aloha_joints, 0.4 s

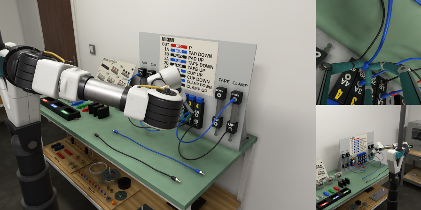R joints 68 64 -80 116 56 -64 -43, 642 -291 147, 48 9 -87, -18 98 0, 8, tips 0 -17 199, 4 5 198, -6 3 198. Torso joints 495. Base. Camera -223 -933 668, 67 63 -38, 69 -72 1
[1.195, 1.111, -1.398, 2.019, 0.985, -1.123, -0.755, 0.04, 0.000, -0.017, 0.199, 0.004, 0.005, 0.198, -0.006, 0.003, 0.198, 0.495, 0.000, 0.000, 0.000]

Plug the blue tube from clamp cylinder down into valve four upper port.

[1.236, 0.990, -1.430, 1.852, 0.958, -1.142, -0.688, 0.03, 0.000, 0.005, 0.192, -0.003, -0.013, 0.191, 0.000, -0.012, 0.193, 0.493, 0.000, 0.000, 0.000]
